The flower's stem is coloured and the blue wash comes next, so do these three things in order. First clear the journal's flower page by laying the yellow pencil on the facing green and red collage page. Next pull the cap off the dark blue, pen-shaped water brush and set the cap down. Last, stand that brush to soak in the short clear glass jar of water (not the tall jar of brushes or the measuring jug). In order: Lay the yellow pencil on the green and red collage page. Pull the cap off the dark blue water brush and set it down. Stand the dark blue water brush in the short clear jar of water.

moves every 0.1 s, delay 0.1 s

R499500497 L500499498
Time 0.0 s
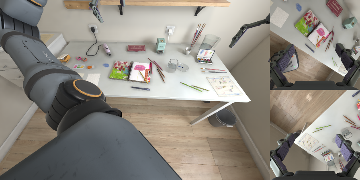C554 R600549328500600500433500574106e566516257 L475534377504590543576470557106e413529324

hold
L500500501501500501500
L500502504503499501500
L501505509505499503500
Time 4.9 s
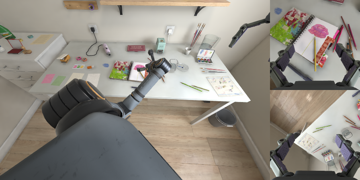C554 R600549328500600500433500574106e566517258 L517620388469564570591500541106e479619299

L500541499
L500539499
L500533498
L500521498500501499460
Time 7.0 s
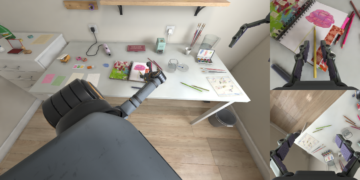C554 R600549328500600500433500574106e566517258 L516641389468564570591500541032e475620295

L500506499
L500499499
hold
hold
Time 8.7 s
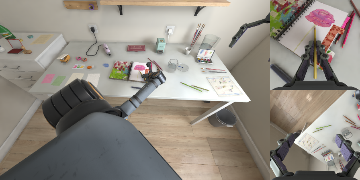C554 R600549328500600500433500574106e566517258 L517641389468564570591500541007e475621295

L499498499
L499493499
L500487499
L500480499
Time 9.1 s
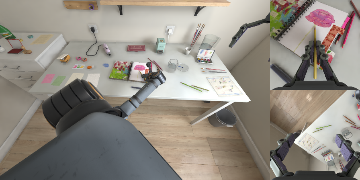C554 R600549328500600500433500574106e566517257 L516640389468564570591500541006e475620295

L500477499
L500482499
L500489499500500500500
hold
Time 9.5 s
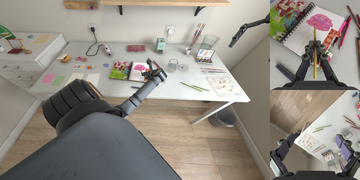C554 R600549328500600500433500574106e566517258 L516634389469564570591500541006e476620297

hold
hold
L487499504500501499500
L473501510500501498500
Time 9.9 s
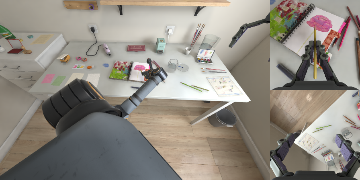C554 R600549328500600500433500574106e566517258 L516634389469564570591500541006e475620297

L455502518501502497500
L443502523
L436500525501502499500
L433498525
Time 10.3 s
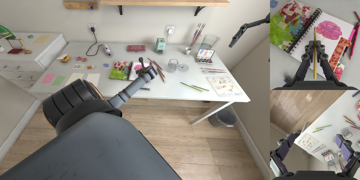C554 R600549328500600500433500574106e567517257 L500635396472564571592497539006e453616306

L433498523
L434497521500501501500
L439497519499500502500
L446498518499499502500
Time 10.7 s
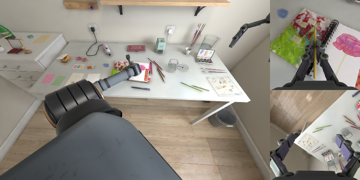C554 R600549328500600500433500574106e567517257 L478635403472564572593497538006e425594319

L459504515
L470512511499498501500
L483517505499499501500
L492517501499499501522
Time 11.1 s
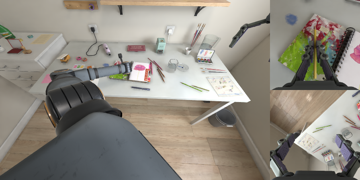C554 R600549328500600500433500574106e567517257 L467639408470564571592499540006e419582323

L498511499
hold
L500501498
hold
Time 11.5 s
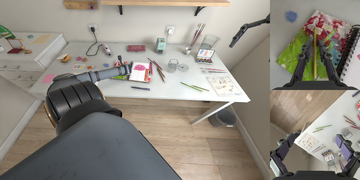C554 R600549328500600500433500574106e567517257 L467642408469564570592500540028e420586321

hold
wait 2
R499498497e501500501 L499496499
R499492497e501495501 L499491499e501494500
R499484496e501486501 L499482499e501486500
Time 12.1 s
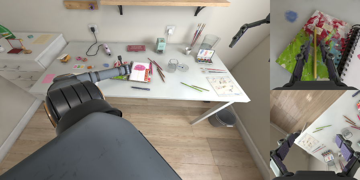C554 R600549328500600500433500574106e567518257 L466642408469564570592500540028e420586321

R499475496e503485502 L500473498e500476501
R499467496e504484503 L500466498e499468503
R500466496e503481503 L500465498e499468502
R500467497e502476502 L499465498e500468501
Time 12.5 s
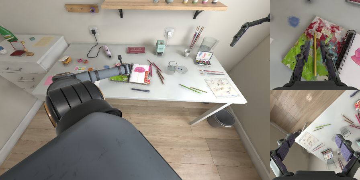C554 R600548327500600500433500574106e568519258 L467641408470564570592500540028e419584322

R499469497e501473501 L499468499e501471500
R499470497e500472501 L499468499e501473499
R499470497e500471501 L499469499e501474499
R499473497e499468500 L500471499e502477497
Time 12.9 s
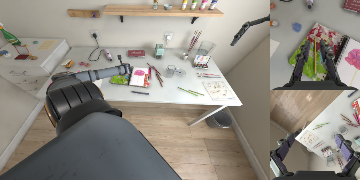C554 R600548327500600500433500574106e568520258 L466641408470564570592500540028e419584322

R499479497e497466498 L500478498e503484495
L500487498
hold
hold
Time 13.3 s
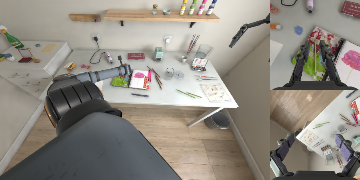C554 R600549328500600500433500574106e567518258 L467642408470564570592500540028e420586321

hold
L502498498501495493500
L505500496502488484500
L509502495503481474500
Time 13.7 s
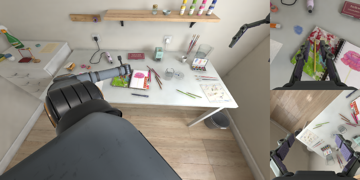C554 R600549328500600500433500574106e567518257 L467643407470566569590494544028e420586321

L513504494503476467500
L517506495502474463500
L519508495502473460500
L520509495501473459500
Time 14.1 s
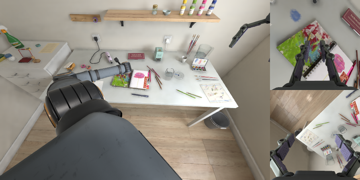C554 R600549328500600500433500574106e567518257 L471644406477573565570466563028e420585322

L520509495499472459500
L521508495497472460500
L521508494495472460500
L521508493493471461500
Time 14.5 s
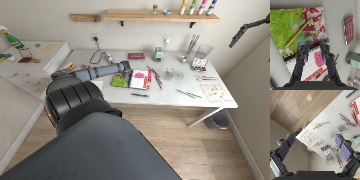C554 R600549328500600500433500574106e567518257 L478648405493580559526444579028e419582324

L521507492490471461500
L520506491487470463500
L519505491485469464503
L518504489483468466500
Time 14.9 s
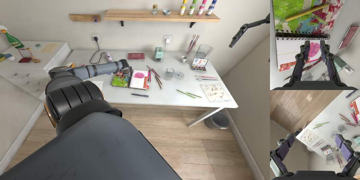C554 R600549328500600500433500574106e567518257 L486651403512586549469456584029e418578325

L518502488481468468500
L517501486478468469500
L517500485476469471500
L516499484474469472500
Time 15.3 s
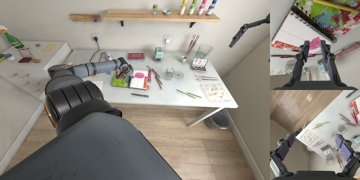C554 R600549328500600500433500574106e567518257 L492653399528589536430493571031e418576326

L516498483473469474500
L515497481472468475503
L514496479470469477500
L512497477469469479500
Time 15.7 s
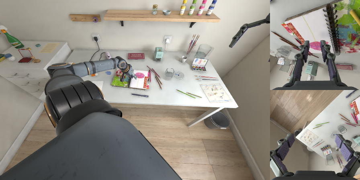C554 R600549328500600500433500574106e567518257 L496653395541588523415528544032e418575327

L511497476468469480500
L509498474467468482500
L506500473466468484500
L504501473465468487500
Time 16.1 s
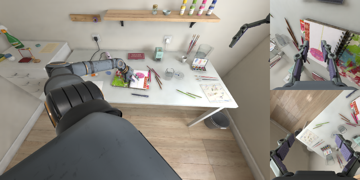C554 R600549328500600500433500574106e567518257 L500653386556582508418557491034e417573327

L501503472464468489500
L499505472464468491500
L496506471464468493500
L494508471464468495500
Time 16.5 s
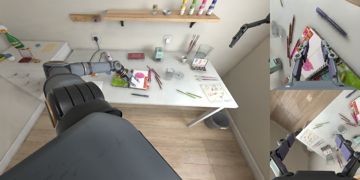C554 R600549328500600500433500574106e567518257 L501655378564577498437551441034e416572326

L492510471464468496500
L491513472464468498500
L489516472464469499500
L490519476470474501500
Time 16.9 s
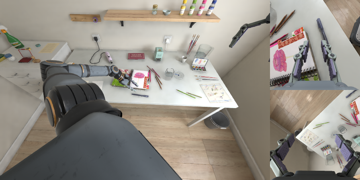C554 R600549328500600500433500574106e567518257 L499658370568572492463526411034e414571325

L492520480477481501500
L496515487486489501500
hold
hold
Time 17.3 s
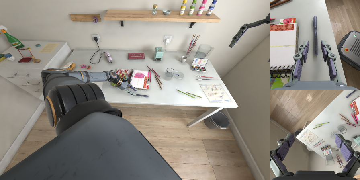C554 R600549328500600500433500574106e567518258 L497665365570570489483501401034e413578320

hold
L499499498
hold
L499502498
L498508499
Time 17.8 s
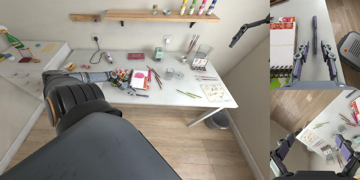C554 R600549328500600500433500574106e567518257 L496665365570571488483500401034e413579319

L498512500500500500494
L498514500
L499511499
hold
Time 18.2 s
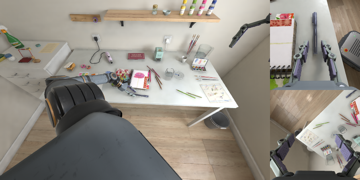C554 R600549328500600500433500574106e567518257 L496670365570570488483500401029e415586316

hold
hold
L500499499501499501472
hold
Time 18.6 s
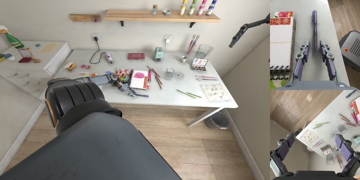C554 R600549328500600500433500574106e567518258 L496670365570571488483500401024e415586316

hold
L500499499500500500500
hold
hold
